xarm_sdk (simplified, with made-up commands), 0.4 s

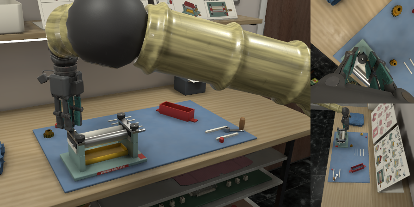R 619 -728 139, 0 1 -100, -70 -71 0, 31. Base. Camera 653 220 562, -28 -89 -37, -96 29 3
arm.set_servo_cartesian([618.6, -727.8, 139.4, -179.8, 0.2, -44.7])
arm.set_gripper_position(232)
base.move(0.0, 0.0, 0.0)

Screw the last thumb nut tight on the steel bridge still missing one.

arm.set_servo_cartesian([617.5, -728.2, 138.5, -179.7, 0.2, -27.9])
arm.set_gripper_position(264)
